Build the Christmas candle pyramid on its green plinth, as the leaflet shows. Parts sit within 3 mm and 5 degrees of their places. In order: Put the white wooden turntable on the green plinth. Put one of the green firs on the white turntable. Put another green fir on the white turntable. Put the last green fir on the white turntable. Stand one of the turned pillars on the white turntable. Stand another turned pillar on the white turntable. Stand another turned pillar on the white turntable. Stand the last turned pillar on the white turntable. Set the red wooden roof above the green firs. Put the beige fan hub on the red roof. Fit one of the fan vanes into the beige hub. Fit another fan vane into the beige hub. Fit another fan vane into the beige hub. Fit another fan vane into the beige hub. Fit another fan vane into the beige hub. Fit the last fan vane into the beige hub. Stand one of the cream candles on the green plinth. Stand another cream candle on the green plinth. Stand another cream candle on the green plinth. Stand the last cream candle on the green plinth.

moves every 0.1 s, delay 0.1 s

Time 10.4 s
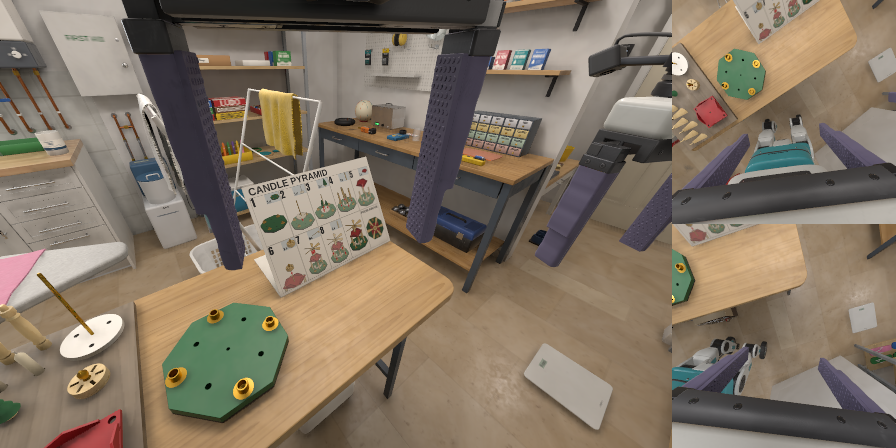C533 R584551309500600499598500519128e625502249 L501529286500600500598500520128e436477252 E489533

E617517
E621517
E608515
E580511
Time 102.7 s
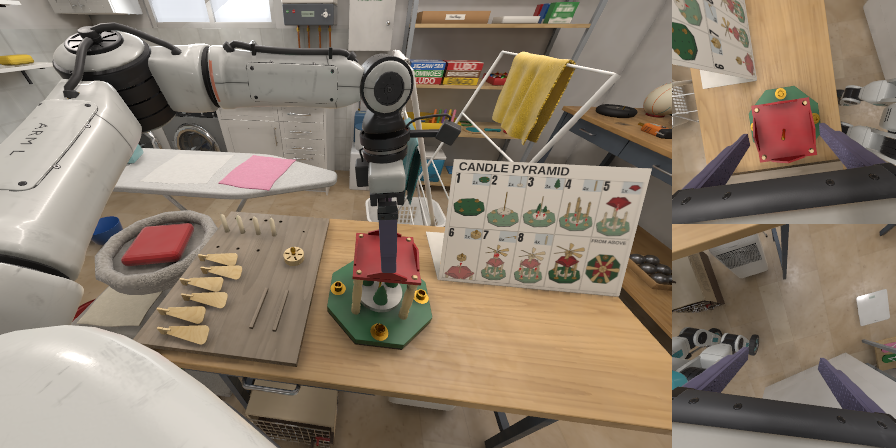C539 R618598200499600500585501448128e592512133 L525581336514599498488500401128e440514328 E531539

L462494516499491497460e459505494
L453505522499487496460e449515492
L451515524500484494500e446519488
L452522523501483494500
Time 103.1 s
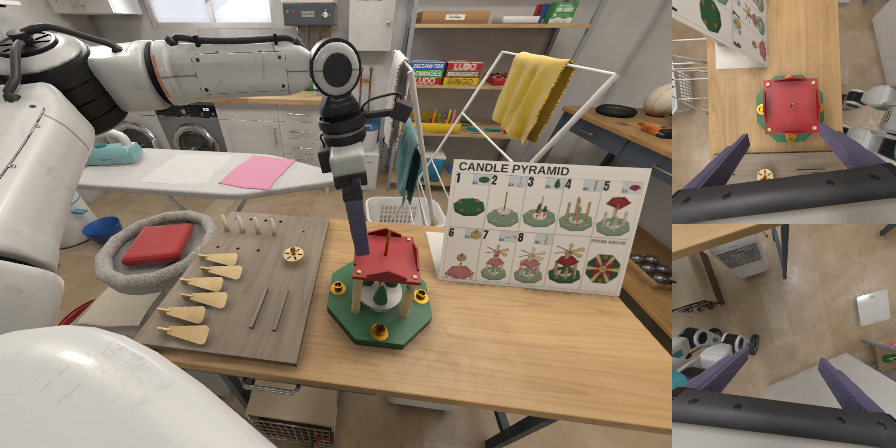C539 R618598200499600500585501448128e592512133 L510578343520598500502500400128e423515325 E531539

L454527522501483495460
L455532522501483495480
L457535521502484495500
L459537520502486496500
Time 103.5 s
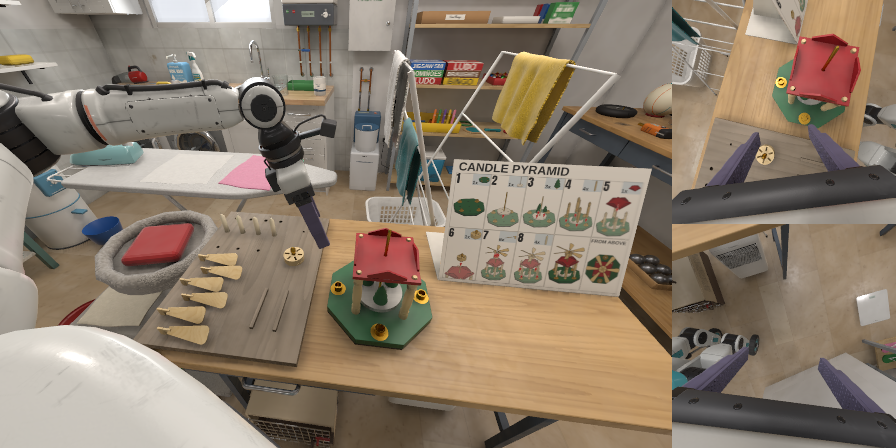C539 R618598200499600500585501448128e592512133 L489590353528596508528500404088e402527317 E531539

L463537518502490497500
L468535516501494498500
L476528511
L484519507
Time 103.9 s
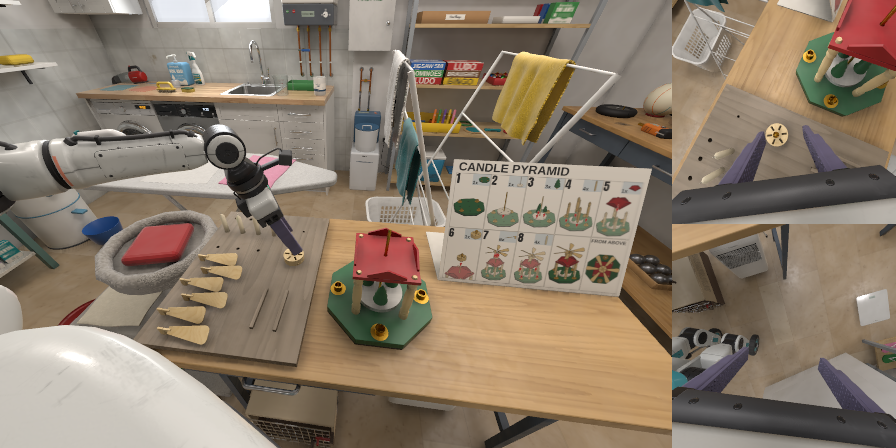C539 R618598200499600500585501448128e592512133 L473606361531594514543499410068e390536308 E531539

L492509504
L498503501
hold
hold
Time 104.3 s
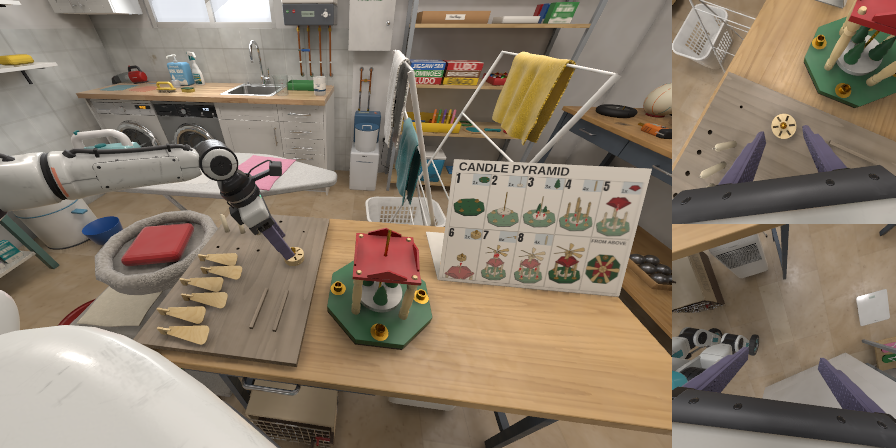C539 R618598200499600500585501448128e592512133 L468611363531594515543500410068e389538307 E531539

hold
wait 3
L501500500
hold
L500500500500499500500
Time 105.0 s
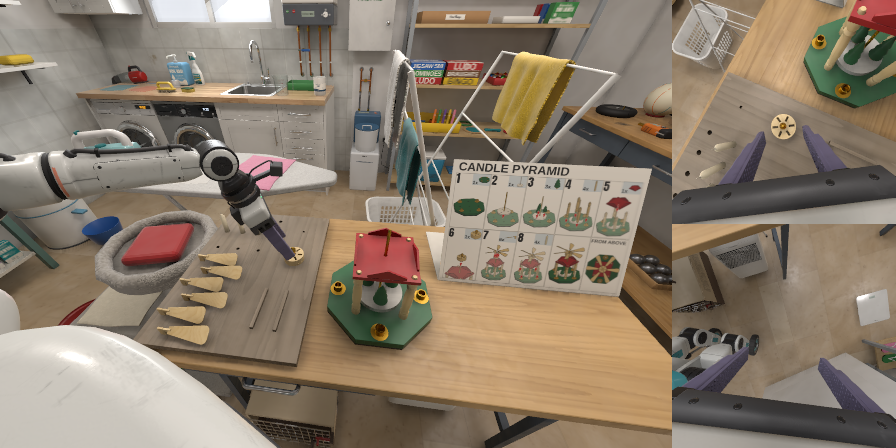C539 R618598200499600500585501448128e592512133 L469611362531594515543500410068e389537307 E531539

hold
L501503500
L503510501
L505517503
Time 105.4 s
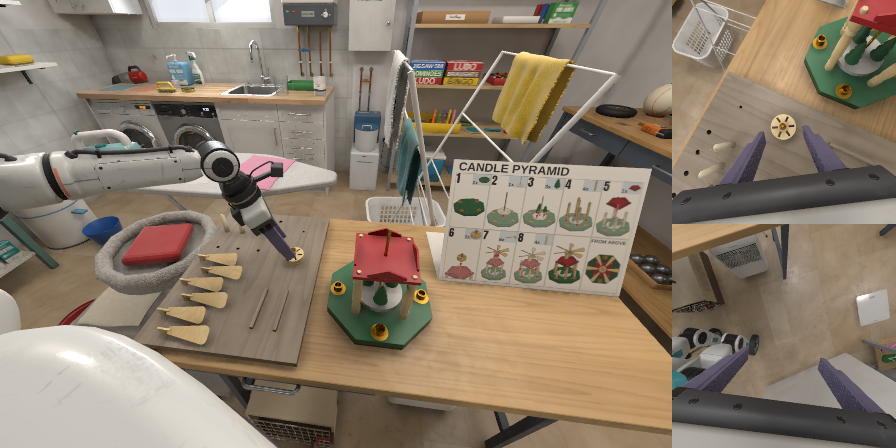C539 R618598200499600500585501448128e592512133 L469612362531594515544500410068e389538307 E531539

L506520503
L506519503e508498507
L506517503e508498508
L505511502501500500500e507498506
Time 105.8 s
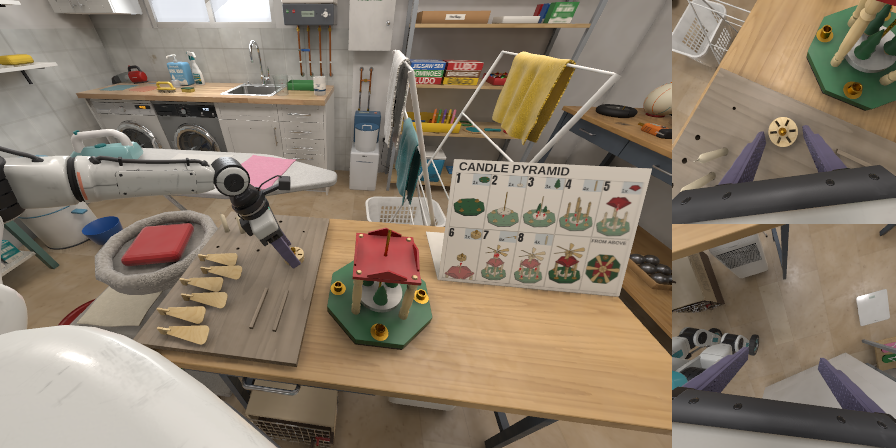C539 R618598200499600500585501448128e592512133 L471621364531594515544500410068e392537310 E531539

hold
L500500500
hold
L500500500500500500460
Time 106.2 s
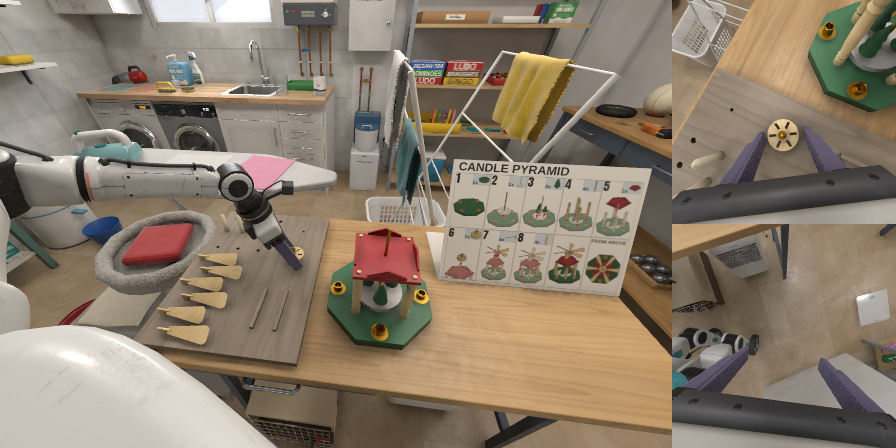C539 R618598200499600500585501448128e592512133 L472623364531594515544500410068e394537312 E531539

L500500500500500500460
L500500500500500500460
hold
L500500500500500500460
L500500500500500500490
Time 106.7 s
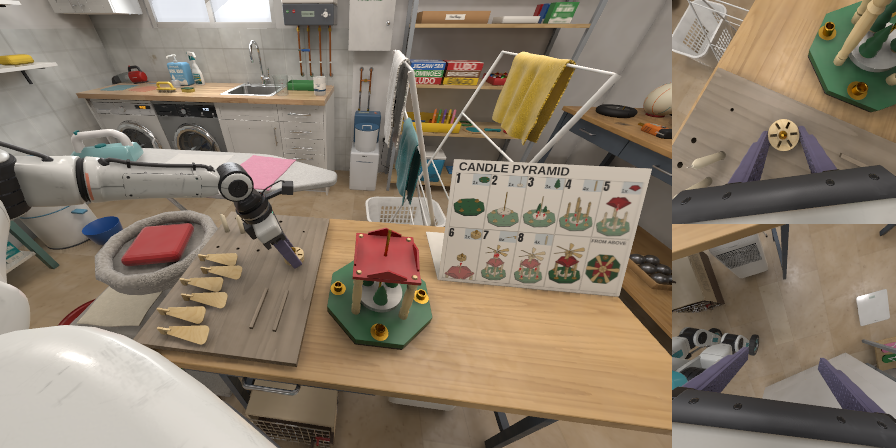C539 R618598200499600500585501448128e592512133 L472623364531594515544500410053e393537311 E531539

L500500500500500500490
L500500500500500500490
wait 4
L500490500
L501478498
L504464493
L507453488
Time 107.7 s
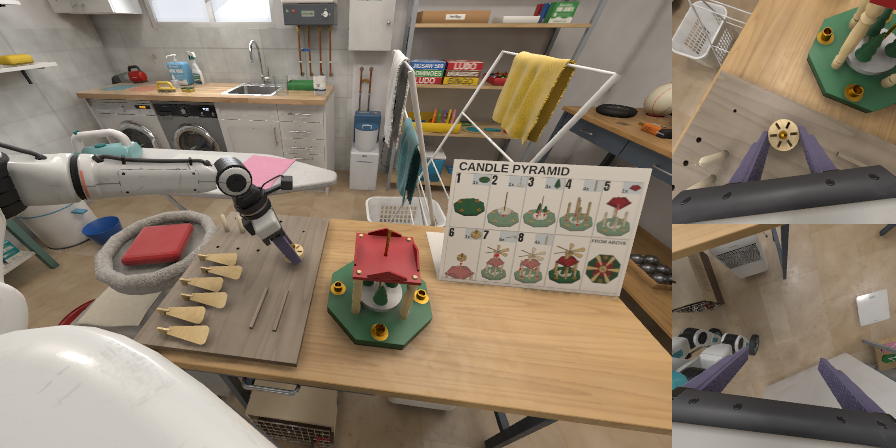C539 R618598200499600500585501448128e592512133 L472618364531594516544500410052e392536310 E531539

L513447482
L520446478
L527448477
L533451476e518476513
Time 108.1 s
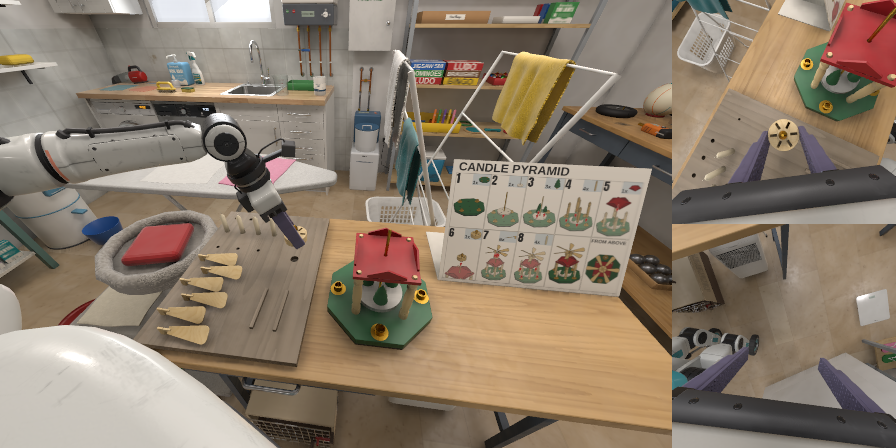C539 R618598200499600500585501448128e592512133 L478596357531594516544501410052e391534309 E531539

L539455475
L544460475
L549467477
L553472479e544468516
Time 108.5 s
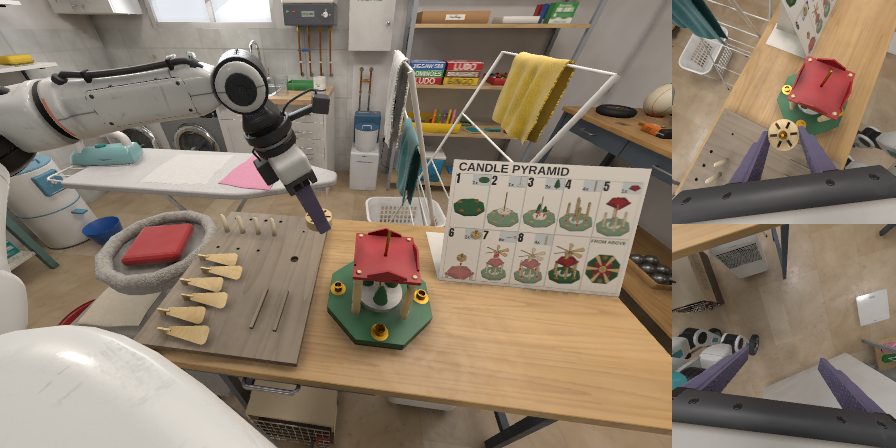C539 R618598200499600500585501448128e592512133 L494576346530594516544501410052e402522316 E531539

L555480481500500499500e547470513
L552487484e546477510
L541495489e537486507
L528501493
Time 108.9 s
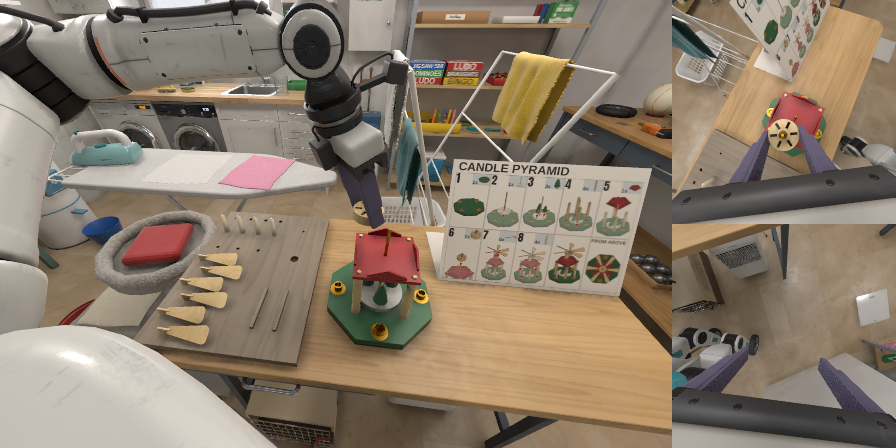C539 R618598200499600500585501448128e592512133 L517567338530594516544501410052e423509322 E531539

L514502497
hold
hold
hold
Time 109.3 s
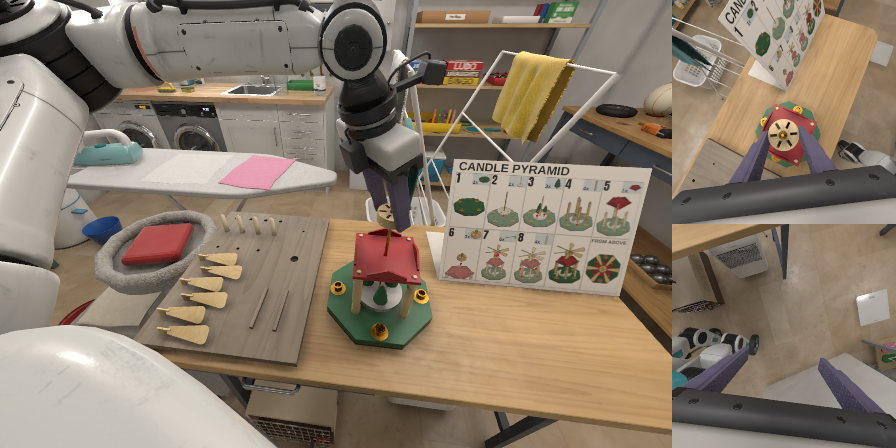C539 R618598200499600500585501448128e592512133 L525567336531594516544501410052e430508323 E531539

hold
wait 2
L499500501
hold
hold
